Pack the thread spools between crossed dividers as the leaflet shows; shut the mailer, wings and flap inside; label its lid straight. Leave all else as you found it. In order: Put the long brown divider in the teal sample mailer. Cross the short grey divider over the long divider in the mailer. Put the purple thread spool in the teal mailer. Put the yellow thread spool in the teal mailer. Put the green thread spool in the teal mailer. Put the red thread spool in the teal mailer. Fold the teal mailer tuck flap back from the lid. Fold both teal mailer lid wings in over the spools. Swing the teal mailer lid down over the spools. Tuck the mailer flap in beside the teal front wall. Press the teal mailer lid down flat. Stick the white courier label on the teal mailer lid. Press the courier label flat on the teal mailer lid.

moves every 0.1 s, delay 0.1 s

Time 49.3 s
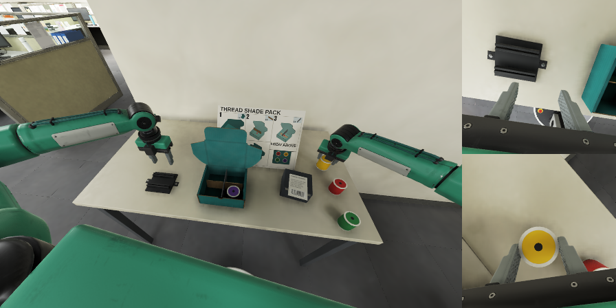C546 R619638373522593529580500440055e646568273 L432620350500600500599500488059e357558296 E514546

R468470485e500487502
R459482481e496491507
R455489480e494495509
R453493479
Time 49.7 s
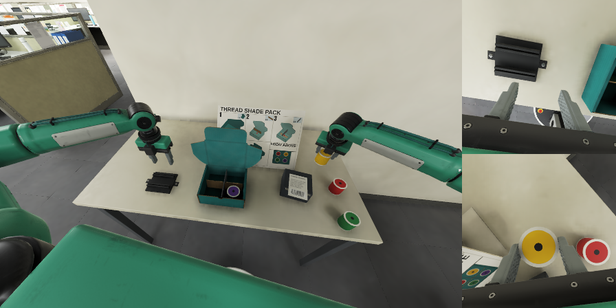C546 R604626367522593529580500440055e645564275 L432620350500600500599500488059e357558296 E514546

R452493479
R453492479
R454492479
R453493478e485497518
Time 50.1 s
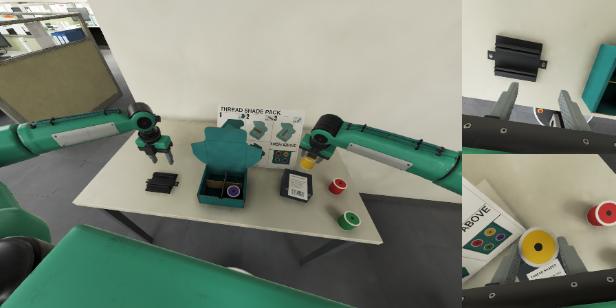C546 R586623359522593529580500440055e642564279 L432620350500600500599500488059e357558296 E514546

R453493478
R453492479
R453492480
R453494482
